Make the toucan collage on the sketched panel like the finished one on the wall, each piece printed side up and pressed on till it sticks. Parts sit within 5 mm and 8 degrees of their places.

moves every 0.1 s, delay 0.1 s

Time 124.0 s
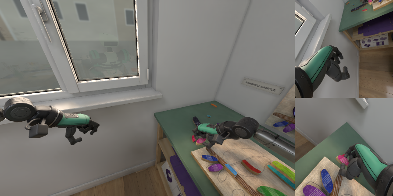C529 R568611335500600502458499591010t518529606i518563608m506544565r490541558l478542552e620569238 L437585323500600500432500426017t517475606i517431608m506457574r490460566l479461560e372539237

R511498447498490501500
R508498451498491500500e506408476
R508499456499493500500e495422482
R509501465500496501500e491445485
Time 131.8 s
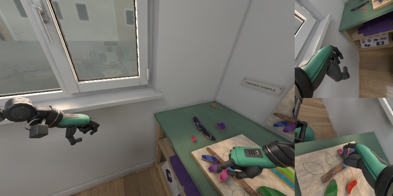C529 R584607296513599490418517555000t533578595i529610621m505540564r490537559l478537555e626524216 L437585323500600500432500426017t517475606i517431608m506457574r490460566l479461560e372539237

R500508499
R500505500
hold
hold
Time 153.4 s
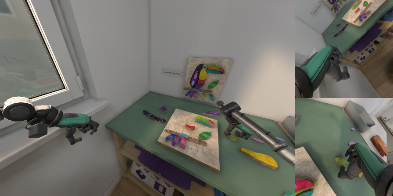C529 R626620349500600500600500490023t517521606i516573608m506543574r490540566l478539559e603572266 L437584323500600500432500426017t517475606i517431608m506457574r490460566l479461560e372539236

R500508499
R500504500
hold
hold
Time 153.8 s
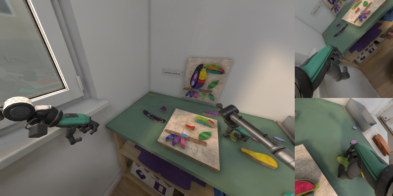C529 R626623350500600500600500490023t517521606i517573607m506543574r490540566l478539559e603573266 L437584323500600500432500426017t517475606i517431608m506457574r490460566l479461560e372539237

Rt500501500i500498501
Rt501506500i501492501
Rt501512500i501489501
Ri501490501
Rt500504500i500501500
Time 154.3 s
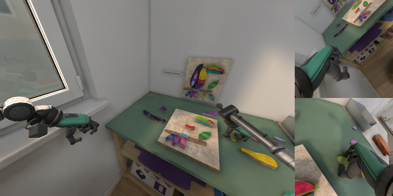C529 R626623350500600500600500490014t517526606i517566607m506543574r490540566l478539559e603573266 L437584323500600500432500426017t517475606i517431608m506457574r490460566l479461560e372539237

Rt500497499i501498499m500500499r500500499l501500499
Rt500498498i501497498m500500497r500500497l501500497
hold
Rt500502500i500496500m500500497r500500497l501500497
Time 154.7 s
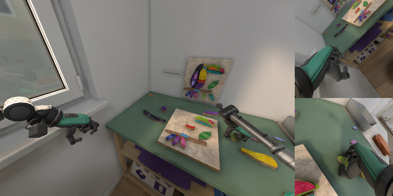C529 R626623350500600500600500490014t517526606i518566607m506543573r490540565l479539559e603573266 L437584323500600500432500426017t517475606i517431608m506457574r490460566l479461560e372539237

Rm500500497r500500497l501500498
R499501500
R500495500t500502499i500496499m500500497r500500497l500501498
R498487500500498500500
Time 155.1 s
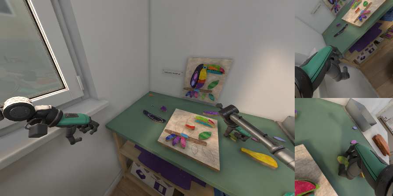C529 R626623350500600500600500490013t517526606i518565607m506543569r490540561l479539555e603573266 L437584323500600500432500426017t517475606i517431608m506457574r490460566l479461560e372539237

R489482500500489500500m500500497r500501498l500501498
R479483499500478500500e517495484
R474487499500467500500e521494478
R473491501500461500500t500502499m500501499r500501499l500501499e521494475
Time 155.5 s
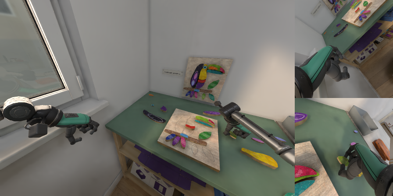C529 R621617350500600500600500506013t517526606i517565607m506543566r490541559l479540553e607571262 L437584322500600500432500426017t517475606i517431608m506457574r490460566l479461560e372539236

R471494502500458501500e519493476
R469495501500457501500e518491477
R466495499500457501500
R465495496500457500500
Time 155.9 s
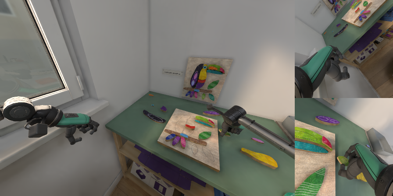C529 R609614350500600500580500560013t517527606i517566608m506544565r490542558l478541552e614569253 L437584323500600500432500426017t517475606i517431608m506457574r490460566l479461560e372539236

R464495494500457501500
R463496493500457501500
R463496491500457501500
R463496488500458501500
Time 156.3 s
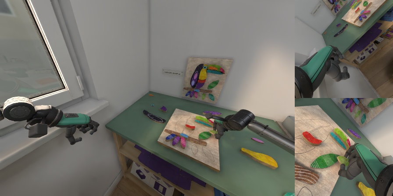C529 R594613348501600499531500595013t517527606i517566608m506544565r490542558l478541552e619565246 L437584323500600500432500426017t517475606i517431608m506457574r490460566l479461560e372539237

R463496486500458501500
R464497484500457501500
R465497482500457501500
R466497480500457502500
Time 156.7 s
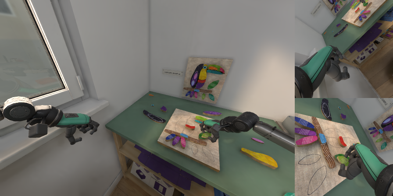C529 R581611344501600500478501598013t517527606i517566608m506544565r490542558l478541552e621562243 L437584323500600500432500426017t517475606i517431608m506457574r490460566l479461560e372539237

R468498478500457502500e497501507
R470499478500459501500
R473501481500468501500
R478503486500479501500
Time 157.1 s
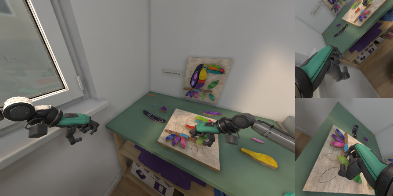C529 R567611335501600500426500567013t517527606i517566608m506544565r490542558l478541552e620563245 L437584323500600500432500426017t517475606i517431608m506457574r490460566l479461560e372539237

R487502492499490501500
hold
hold
hold
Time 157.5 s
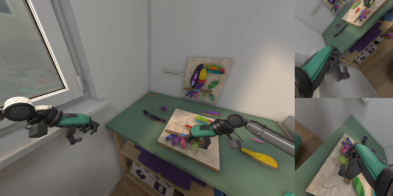C529 R559612330500600500411500546013t517527606i517566608m506544565r490542558l478541552e619565247 L437584323500600500432500426017t517475606i517431608m506457574r490460566l479461560e372539237

R501506499500498500500
R501512498500497500500
R501514498
R501512499500499500500
